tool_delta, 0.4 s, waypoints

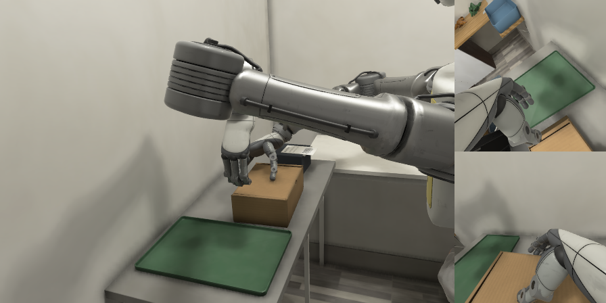R 46 468 1051, -18 70 -69, -93 10 34, 80, tips 11 3 133, 25 98 136, 6 99 135, -12 100 131. L 3 373 886, 18 89 42, 31 -46 83, 54, tips 13 -15 134, 25 -86 135, 7 -85 135, -11 -86 131. Base. Camera 565, -3 34 94, 100 9 0

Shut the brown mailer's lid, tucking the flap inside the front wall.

R500500500499499499499t500500500i500500500m500499500r500500500 L500499500500500500499t500500500i500500500m500499500r500500500 B500500500
